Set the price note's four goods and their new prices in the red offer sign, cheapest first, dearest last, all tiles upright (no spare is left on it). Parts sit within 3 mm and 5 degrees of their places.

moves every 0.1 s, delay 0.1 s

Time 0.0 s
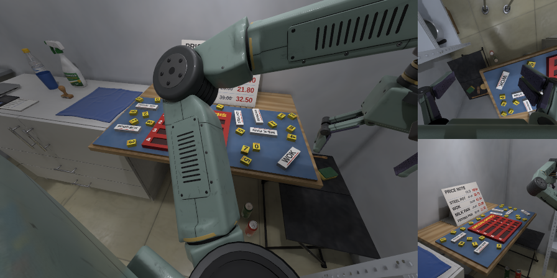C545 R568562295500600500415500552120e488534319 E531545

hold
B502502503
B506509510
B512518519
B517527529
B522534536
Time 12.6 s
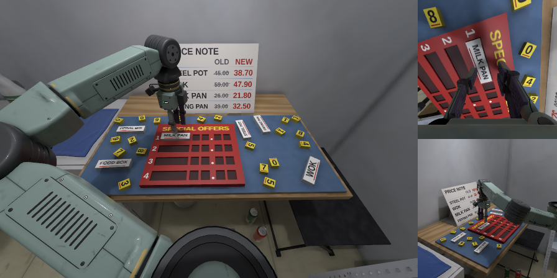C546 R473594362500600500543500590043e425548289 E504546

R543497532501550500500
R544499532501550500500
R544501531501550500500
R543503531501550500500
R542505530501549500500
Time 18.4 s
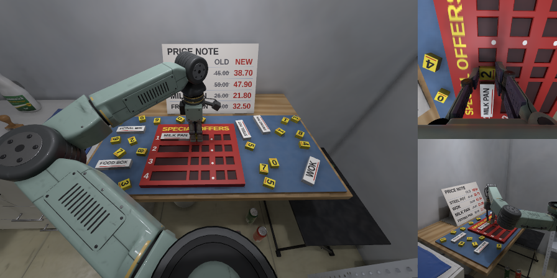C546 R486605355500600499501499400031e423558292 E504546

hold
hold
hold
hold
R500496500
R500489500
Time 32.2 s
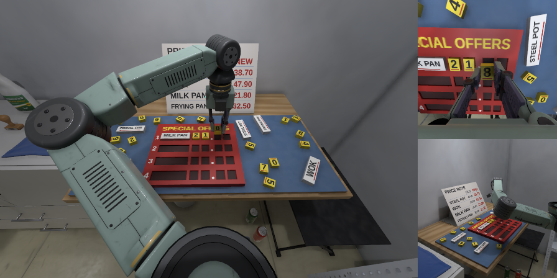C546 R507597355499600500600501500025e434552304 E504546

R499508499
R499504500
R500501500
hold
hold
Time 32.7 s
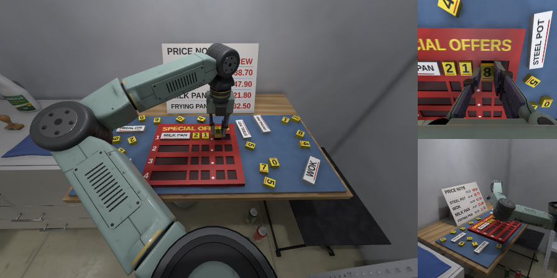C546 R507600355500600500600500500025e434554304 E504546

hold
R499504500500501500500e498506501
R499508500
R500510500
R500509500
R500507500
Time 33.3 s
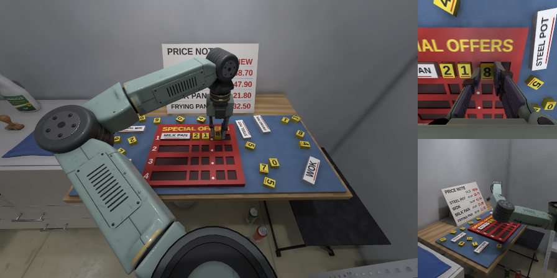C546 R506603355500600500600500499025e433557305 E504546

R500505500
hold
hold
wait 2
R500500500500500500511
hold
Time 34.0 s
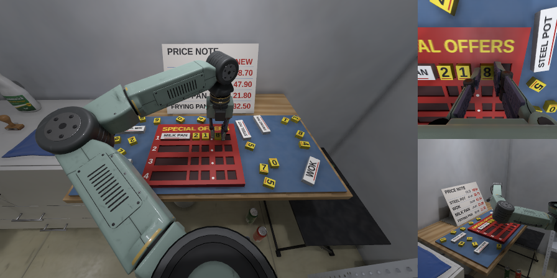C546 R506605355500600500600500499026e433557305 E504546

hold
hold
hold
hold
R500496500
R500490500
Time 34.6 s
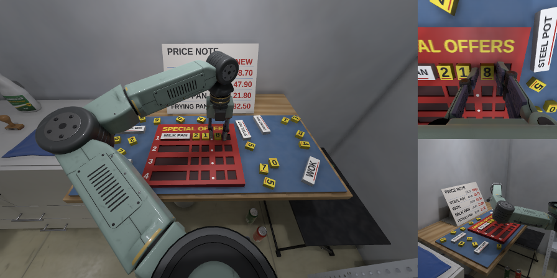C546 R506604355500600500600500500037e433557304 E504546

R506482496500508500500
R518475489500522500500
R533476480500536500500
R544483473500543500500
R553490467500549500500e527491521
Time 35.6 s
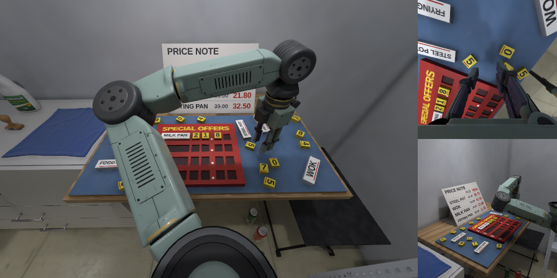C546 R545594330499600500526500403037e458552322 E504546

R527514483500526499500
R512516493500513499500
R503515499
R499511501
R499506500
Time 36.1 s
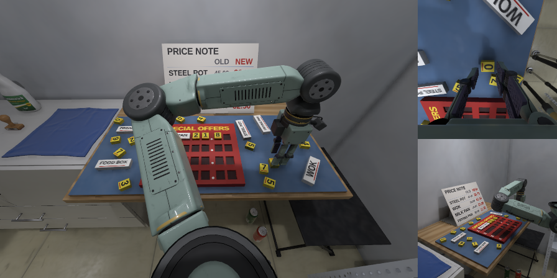C546 R552601326500600500502500400037e463557326 E504546

hold
R500500500
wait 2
R500506500500500500503
R500511500500501500500
R500512500
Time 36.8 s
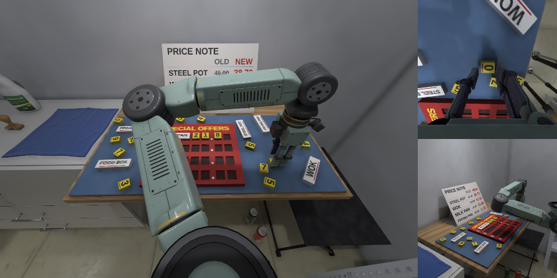C546 R552602326501600500502500400037e463557326 E504546

R500508500
R500506500
R500506500
hold
R500502500
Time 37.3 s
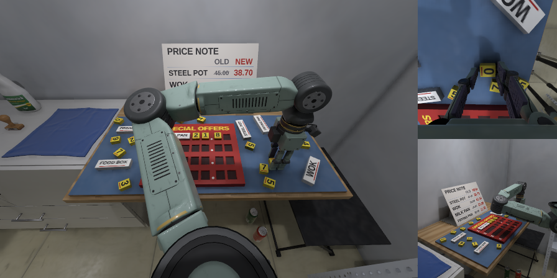C546 R552607326501600500501500400040e462560327 E504546

hold
hold
R500500500500500500461
hold
hold
hold
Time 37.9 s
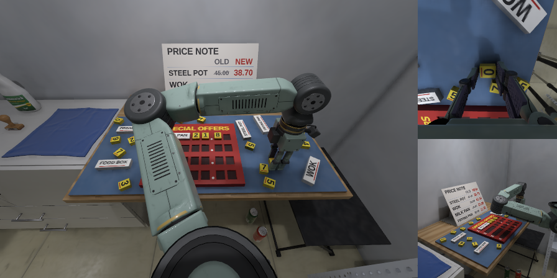C546 R552607326501600500501500400034e462560327 E504546

hold
hold
R500494500
R500484500
R498478501500493500500
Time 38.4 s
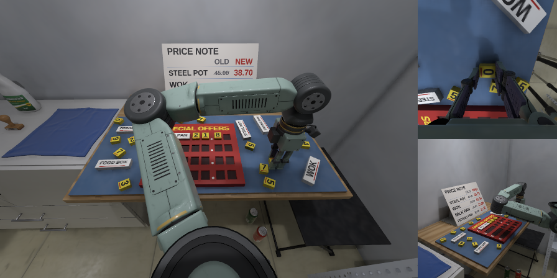C546 R552606326501600500501500400031e463558326 E504546

R496479503499479500500
R492483507499467500500
R487485511500458500500
R483488514500454500500
R481490515500453500500
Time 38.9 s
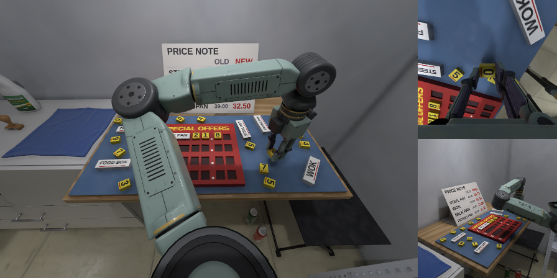C546 R548596329501600500549500413031e458548321 E504546

R481493515500454500500e485484484
R480494515500454500500e486493488
R479496516500453500500e487502492
R480498517500453500500e488497490
R480499517500453500500e489494489
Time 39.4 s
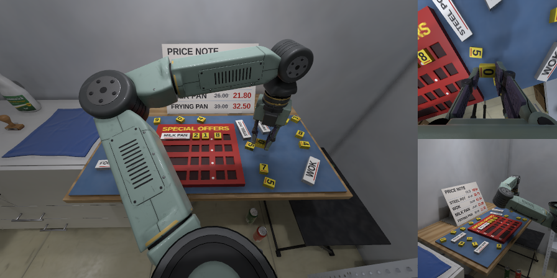C546 R539593336501600500595500469031e452545316 E504546

R480499516500454500500e489501493
R479500516500454500500e489501492
R479501517500452500500e490495489
R479501516500452501500e491501493
R480501515500454500500e492502494
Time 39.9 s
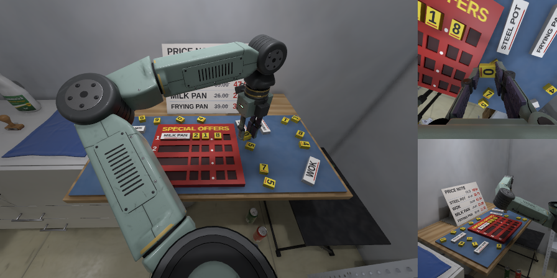C546 R528593346500600501582500557031e445544310 E504546

R480502516500454500500e492496491
R480502516500454500500e492502494
R481503515500456500500e493505496
R485505512500463500500e494502495
R490507508500475500500
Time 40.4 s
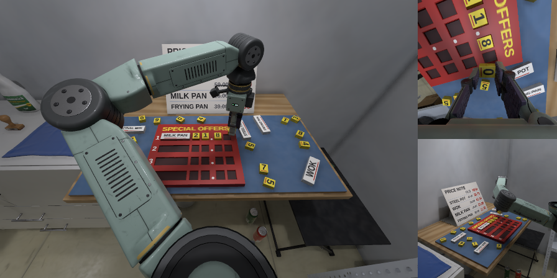C546 R518594354500600500517500599031e441545307 E504546

R495512503500488500500
R499514501500497500500
R500511500
R500505500
R500502500
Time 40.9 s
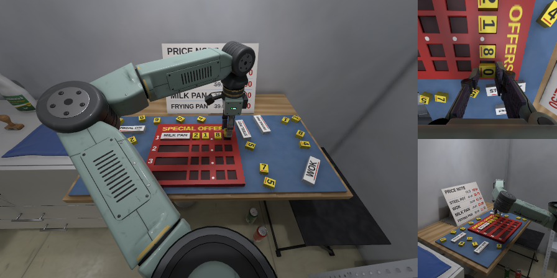C546 R516600355500600500500500600031e440546307 E504546

hold
hold
hold
R500504500
R500508500
R500510500
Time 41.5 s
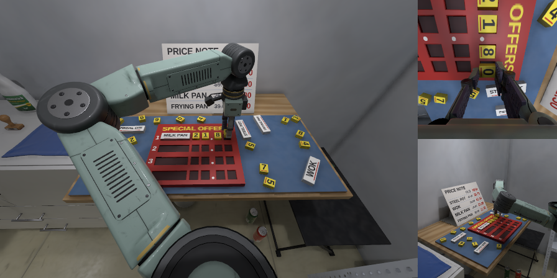C546 R516600355500600500500500600031e440546307 E504546

R500508500
R500506500
R500504500
R500503500
hold
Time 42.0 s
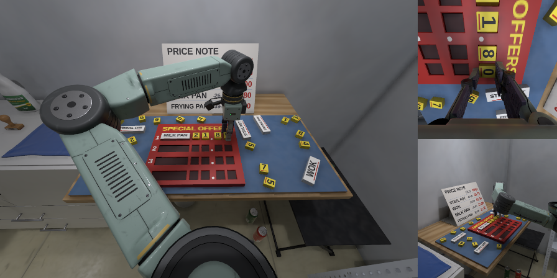C546 R516604355500600500500500600031e440548307 E504546

hold
R500501500500500500511
hold
hold
hold
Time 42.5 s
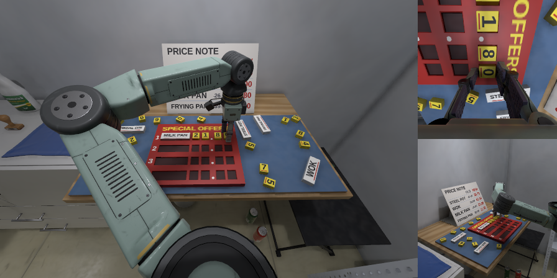C546 R516605355500600500500500600042e440548307 E504546

R500496500
R500489500
R505481503500507500500
R514477508500520500500
R527478515500532500500
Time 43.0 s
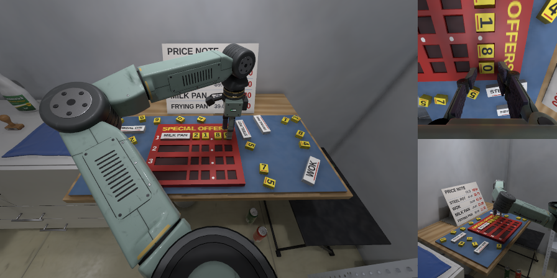C546 R517599356500600500507500600043e441546307 E504546

R537483520500540500500
R543490524501543500500
R545496525501544500500
R547500526501545500500e547514531
R547504526501545500500
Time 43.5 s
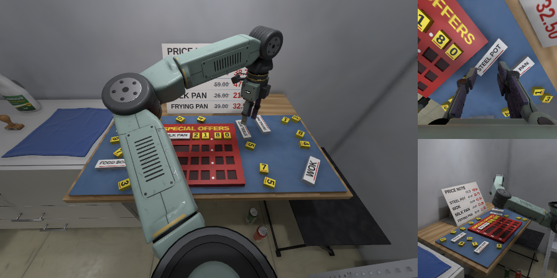C546 R537593367500600500571500570043e458548321 E504546

R543507524501542500500
R534511519501536500500
R522514513501525500500
R510516506501512500500
R502514502
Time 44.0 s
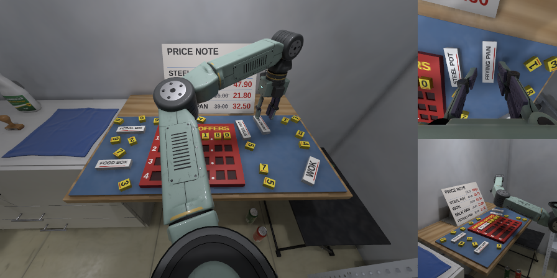C546 R555599376500600500599500516043e479556331 E504546

R499511500
R499507500
hold
hold
hold
R501505501
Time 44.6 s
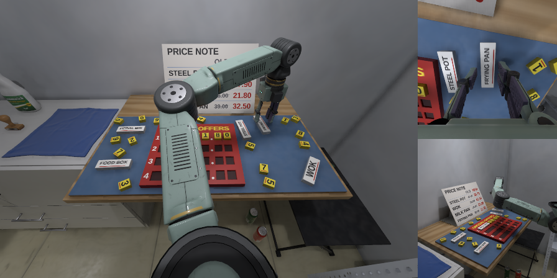C546 R555602376500600500599500516043e478557331 E504546

R501511501500501500500
R500515501
R500513500
R500508500
hold
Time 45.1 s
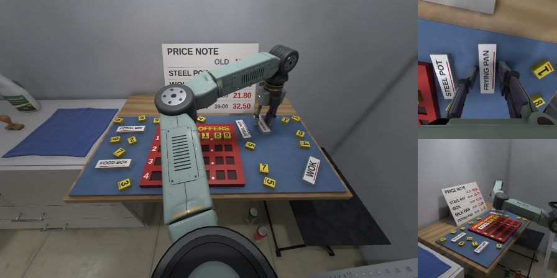C546 R555607376500600500599500515043e478560332 E504546

hold
hold
R500500500500500500460
R500500500500500500460
R500500500500500500460
hold
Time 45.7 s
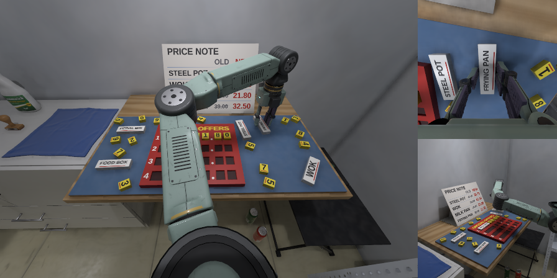C546 R555607376500600500599500515033e478560332 E504546

hold
hold
R500495500
R500484500
R493474497500505500500
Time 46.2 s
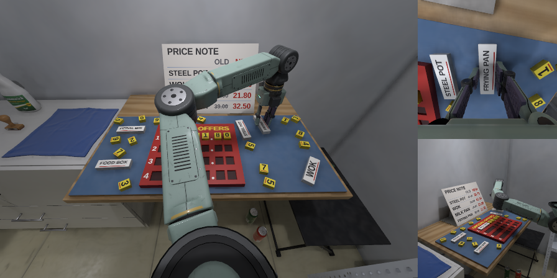C546 R555606376500600500599500515031e478559332 E504546

R481469492500514500500
R465472486500523500500
R452480480500529500500e454492481
R443489477500532500500e446492474
R438495475499533500500e443498470
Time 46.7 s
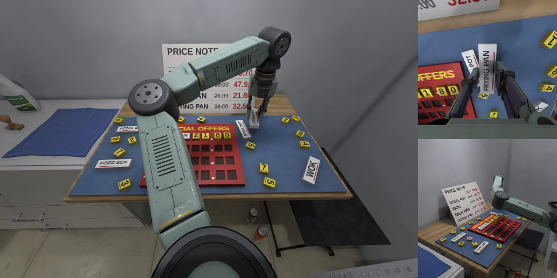C546 R536593369500600502597500475031e460553324 E504546

R439499475499533501500e447502468
R438501475499533501500e449498462
R438500474499533501500e451497457
R438499474499533501500e455496453
R439501475499533501500e459499452
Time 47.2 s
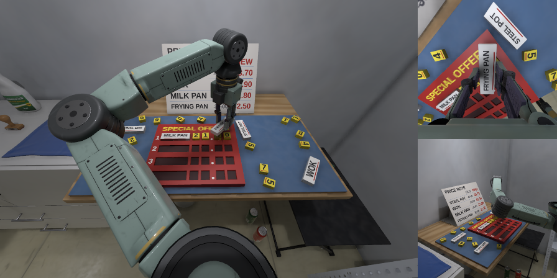C546 R505593357500600501568501427031e434553304 E504546

R438501475499534501500e462498448
R438501475499533500500e466502447
R437502474499533500500e471502445
R442504476499531501500e477501448
R453506481499526501500e484499456
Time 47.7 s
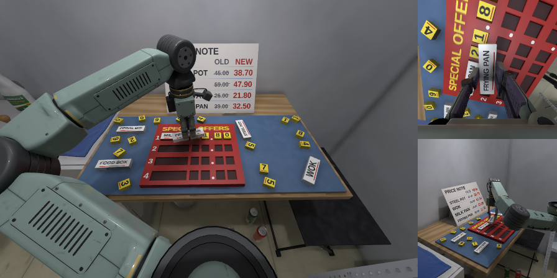C546 R477593345501600500521500402031e419553282 E504546

R468509487499518501500e490503472
R484514494e494506486
R496514499
R501511500500500500500
R501506500
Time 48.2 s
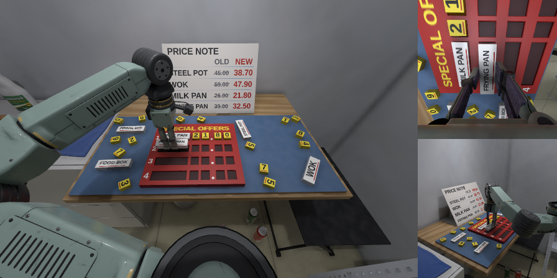C546 R466599341500600500500499400031e414555269 E504546

hold
hold
hold
R500504500
R500508500
R500510500
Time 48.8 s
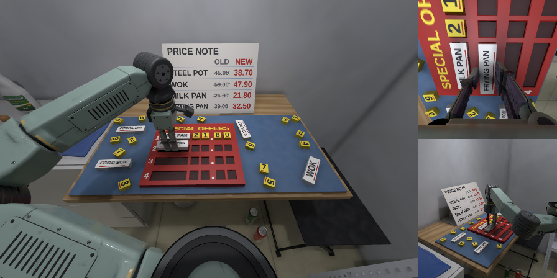C546 R466601341500600500500500400031e413557269 E504546

R500508500
R500506501
R500505500
hold
R500501500
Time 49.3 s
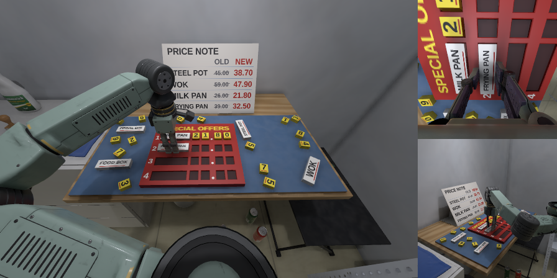C546 R466604341500600500500500400031e413558269 E504546

hold
hold
R500501500500500500511
hold
hold
hold
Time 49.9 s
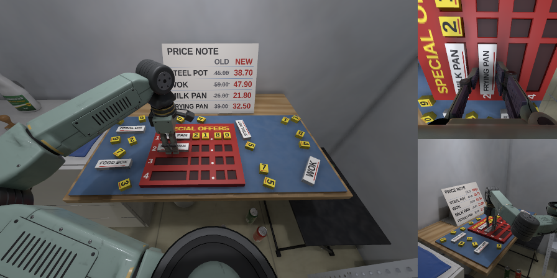C546 R466604341500600500500500400039e413558269 E504546

hold
hold
R500496500
R500489500
R496482495500506500500
R488477487500516500500e499487481
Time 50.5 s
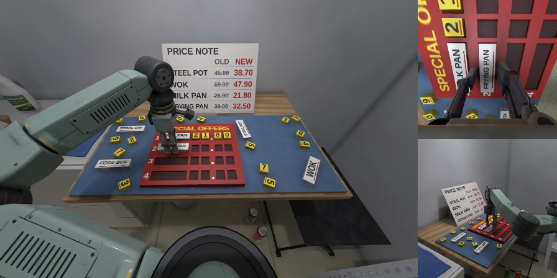C546 R465601341500600500498500400043e413557269 E504546

R478477476500525500500e497486466
R469482466500531500500e495491453
R464490460500534500500e495499445
R462496458500535501500e499498441
R462500458499535501500e503499442
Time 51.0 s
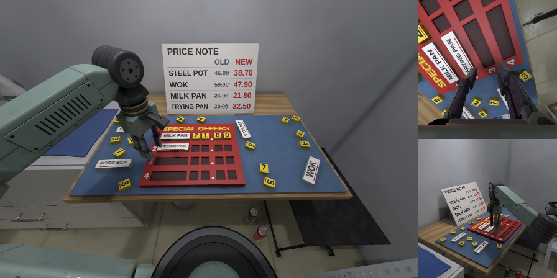C546 R450593324500600501447501415043e411553245 E504546

R462503457499536501500e506502444
R466507462499532500500e508503449
R472511469499528500500e508504458
R481514480499519500500e508499472
R491516490499510500500e506496484
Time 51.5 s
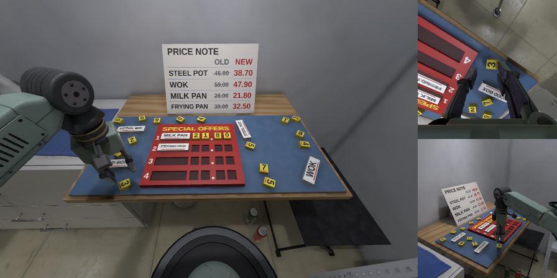C546 R435596308500600500413500450043e414555224 E504546

R497514497e503497494
R500510500
R500506500
hold
hold
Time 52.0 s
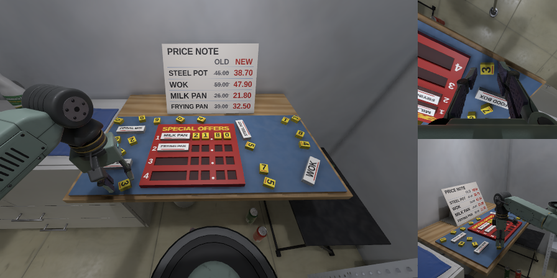C546 R433602306500600499411500455043e415554219 E504546

hold
R500506501500501501500
R501512501
R501514500
R500513500
hold
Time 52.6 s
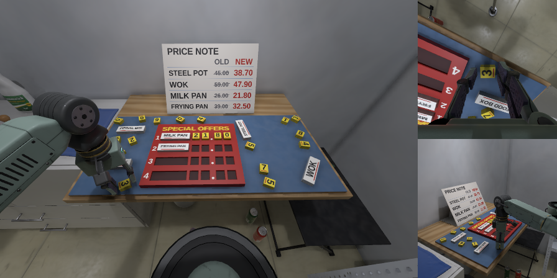C546 R434607306500600499411499455043e414557219 E504546

R500503500
hold
hold
R500500500500500499460
R500500500500500499460
R500500500500500500460
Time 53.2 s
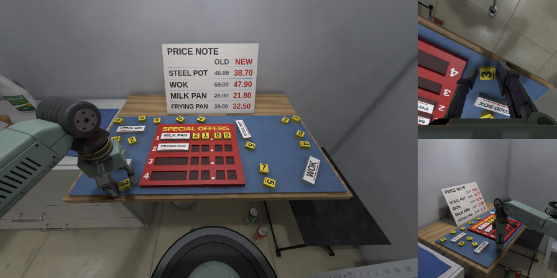C546 R434607306500600499411500455042e414557219 E504546

R500500500500500500463
hold
hold
R500498500
R500489500
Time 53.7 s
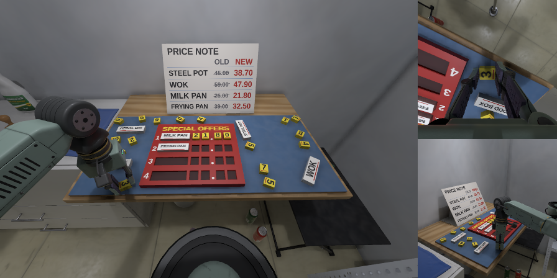C546 R434607306500600499411500455031e414558219 E504546

R501479501500499500500
R510473507500492501500
R521472514500483500500e505470518
R534477524500476500500e501473531
R543484530500473500500e496483542
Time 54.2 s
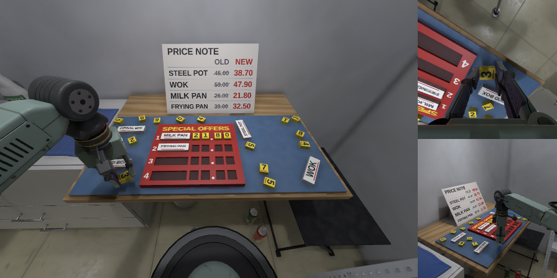C546 R439596310500600499419499441031e416547226 E504546

R548492533500472500500e494492552
R550497534501471499500e495498556
R549499534501471499500e499498557
R550500534501471499500e503499560
R550502534500471499500e507501562
